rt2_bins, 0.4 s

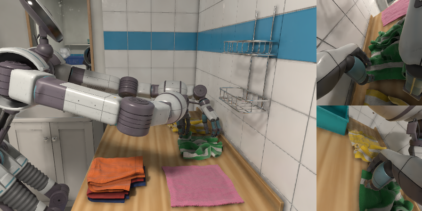R 835 41 37, 1 1 -100, 63 77 1, 35, tips 21 30 154, 30 86 154, 6 86 154. L 998 8 40, 8 1 -100, -29 96 -2, 35, tips 21 -30 153, 30 -85 155, 6 -86 154. Base. Camera 414 -1132 543, 22 94 -26, 97 -22 1

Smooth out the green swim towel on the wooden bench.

0 128 128 122 128 128 128 180 128 128 128 128 128 128 128 128 128 128 128 122 128 128 128 181 128 128 128 128 128 128 128 128 128 128 128 128
